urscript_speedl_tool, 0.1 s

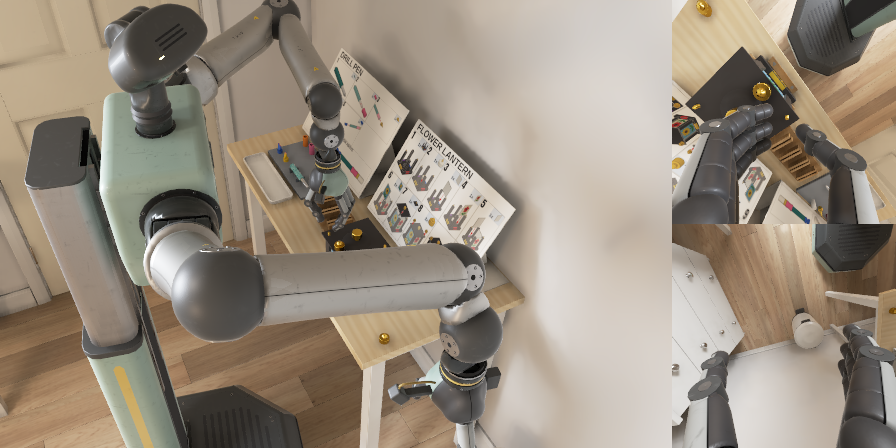R 165 855 492, 0 100 0, -24 0 97, 126, tips 0 -75 145, 23 74 147, 0 74 147, -23 74 147. L -17 1018 1150, 2 100 -7, -96 4 29, 26, tips 0 23 145, 23 -21 146, 0 -21 146, -23 -21 147. Base. Camera 1209, 0 67 74, 100 0 0

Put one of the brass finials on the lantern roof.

speedl(in_tool([0.000, 0.000, 0.000, 0.00, 0.00, 0.00]), a=5) # right
rq_move(0) # right
set_thumb([0.000, 0.000, 0.000]) # right
set_index([0.000, 0.000, 0.000]) # right
set_middle([0.000, 0.000, 0.000]) # right
set_ring([0.000, 0.000, 0.000]) # right
speedl(in_tool([0.035, -0.064, 0.010, -0.03, -0.02, 1.56]), a=5) # left
rq_move(186) # left
set_thumb([0.000, 0.000, 0.000]) # left
set_index([0.000, 0.000, 0.000]) # left
set_middle([0.000, 0.000, 0.000]) # left
set_ring([0.000, 0.000, 0.000]) # left
set_base([0.000, 0.000, 0.00])
